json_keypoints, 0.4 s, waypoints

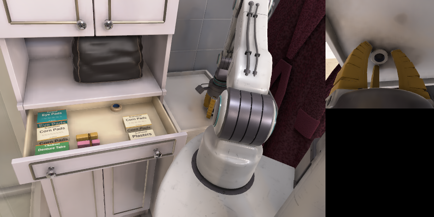R 178 -426 763, 1 -4 -100, 84 -54 3, 56. Camera 64 442 1395, 29 -74 -61, -89 -44 11
{"arm": {"points": [176.4, -420.8, 882.9, 145.9, -405.3, 761.8, 209.9, -446.4, 764.3]}}

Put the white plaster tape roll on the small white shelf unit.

{"arm": {"points": [175.6, -419.2, 888.8, 145.9, -404.9, 767.5, 209.1, -445.3, 770.5]}}
